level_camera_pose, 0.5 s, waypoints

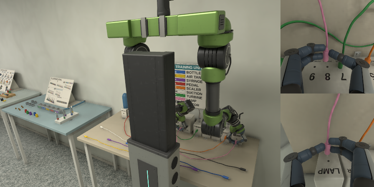R 588 819 1149, -1 100 0, -87 -1 49, 7, tips 0 -12 128, 12 11 131, -12 12 131. L 250 817 1374, -1 100 1, -78 -1 62, 7, tips 0 11 128, 12 -12 130, -12 -15 130. Base. Camera 866, -3 33 94, 100 8 0
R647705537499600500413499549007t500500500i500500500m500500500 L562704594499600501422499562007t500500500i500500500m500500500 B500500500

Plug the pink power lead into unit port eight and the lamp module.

R648706539500600500412500548000t500505497i500495498m500495497 L564706595500600500422500563000t500495497i500504497m500504498
